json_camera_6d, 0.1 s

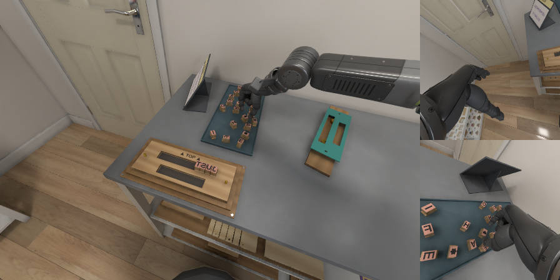R 127 -100 574, -4 66 75, -49 -67 55, 17, tips 15 25 124, 15 70 126, 7 43 74, -10 40 66, -22 39 59. L -387 -13 158, -5 66 75, 20 74 -64, 96, tips 15 12 123, 21 -106 124, 4 -106 125, -13 -107 122, -28 -104 102. Base. Head -12 35. Camera 406, 5 -66 -75
{"right": {"position": [0.127, -0.100, 0.574], "rotation": [-0.870, 0.345, -0.352, -0.491, -0.672, 0.555], "gripper": 0.017, "thumb": [0.015, 0.025, 0.124], "index": [0.015, 0.070, 0.126], "middle": [0.007, 0.043, 0.074], "ring": [-0.010, 0.040, 0.066], "little": [-0.022, 0.039, 0.059]}, "left": {"position": [-0.387, -0.013, 0.158], "rotation": [0.979, -0.118, 0.166, 0.198, 0.741, -0.641], "gripper": 0.096, "thumb": [0.015, 0.012, 0.123], "index": [0.021, -0.106, 0.124], "middle": [0.004, -0.106, 0.125], "ring": [-0.013, -0.107, 0.122], "little": [-0.028, -0.104, 0.102]}, "base": [0.000, 0.000, 0.000], "head": [-0.205, 0.613]}

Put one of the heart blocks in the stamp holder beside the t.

{"right": {"position": [0.126, -0.091, 0.584], "rotation": [-0.870, 0.344, -0.353, -0.491, -0.672, 0.555], "gripper": 0.017, "thumb": [0.015, 0.024, 0.124], "index": [0.014, 0.070, 0.126], "middle": [0.007, 0.044, 0.075], "ring": [-0.010, 0.040, 0.065], "little": [-0.021, 0.039, 0.059]}, "left": {"position": [-0.387, -0.013, 0.158], "rotation": [0.979, -0.119, 0.165, 0.198, 0.741, -0.642], "gripper": 0.096, "thumb": [0.015, 0.012, 0.123], "index": [0.021, -0.106, 0.124], "middle": [0.004, -0.106, 0.125], "ring": [-0.013, -0.107, 0.122], "little": [-0.028, -0.104, 0.102]}, "base": [0.000, 0.000, 0.000], "head": [-0.202, 0.611]}
